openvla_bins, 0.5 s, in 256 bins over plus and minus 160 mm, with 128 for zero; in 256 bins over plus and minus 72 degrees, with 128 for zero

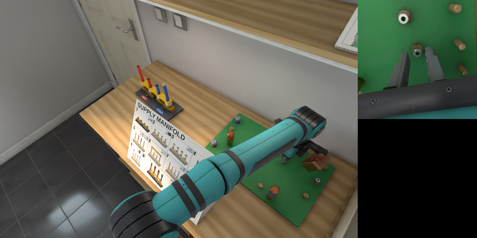R 418 149 818, 12 61 78, 78 -55 30, 27. Base. Camera 833, -13 -61 -78

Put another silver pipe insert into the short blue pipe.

128 131 132 128 128 128 62 128 128 128
